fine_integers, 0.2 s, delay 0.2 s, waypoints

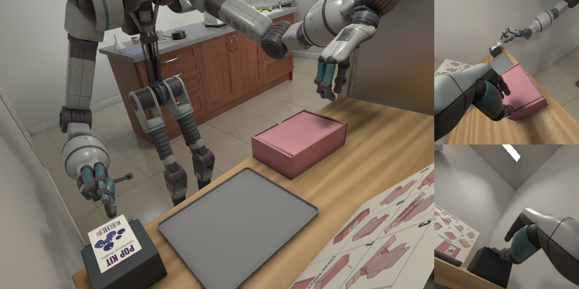R 600 -508 966, 98 -16 -14, 13 -3 99, 10, tips 21 36 154, 23 80 155, 9 54 92. L 770 120 1048, -1 -1 -100, 9 100 -1, 27, tips 21 -34 153, 30 -82 154, 6 -82 155. Base. Camera 1120 -558 1363, -68 49 -54, 65 75 -14
60024,-50775,96648,13925,11748,10328,1029,2081,3628,15358,2309,7994,15507,854,5400,9244,77003,11983,104789,-1341,-31322,142,2738,2117,-3417,15307,3019,-8186,15436,554,-8204,15476,0,0,0

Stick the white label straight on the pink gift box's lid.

64020,-53346,95601,13963,11677,10263,1057,2086,3607,15362,2278,8047,15506,873,5404,9305,76917,11960,104731,-1419,-31309,160,2736,2130,-3409,15304,3016,-8062,15521,557,-8213,15473,8,14,6
